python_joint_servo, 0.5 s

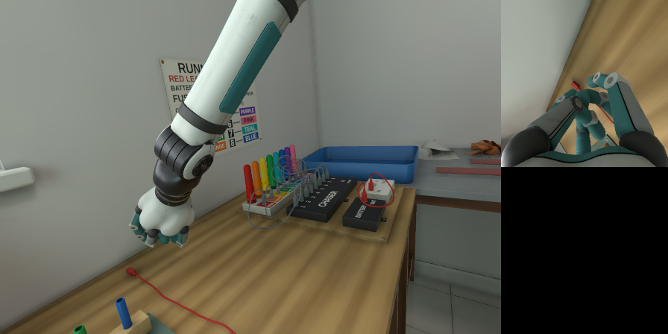R joints -26 53 86 -75 18 -58, 762 255 75, 64 -3 -77, -68 46 -58, 23, tips 0 31 91, 19 -6 146, 10 -6 122, 7 -15 110, -19 -6 146. Torso joints 659. Base. Camera 308 489 319, 59 -77 -24, -80 -58 -13
arm.servo_j([-0.448, 0.921, 1.503, -1.302, 0.317, -1.018])
arm.gripper.move(0.023)
arm.move_thumb(0.000, 0.031, 0.091)
arm.move_index(0.019, -0.006, 0.146)
arm.move_middle(0.010, -0.006, 0.122)
arm.move_ring(0.007, -0.015, 0.110)
arm.move_little(-0.019, -0.006, 0.146)
torso.move(0.659)
base.move(0.000, 0.000, 0.000)

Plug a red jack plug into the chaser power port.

arm.servo_j([-0.489, 1.121, 1.257, -1.345, 0.331, -1.429])
arm.gripper.move(0.024)
arm.move_thumb(0.000, 0.028, 0.100)
arm.move_middle(0.006, -0.009, 0.116)
arm.move_ring(0.013, -0.018, 0.099)
arm.move_little(-0.020, -0.005, 0.146)
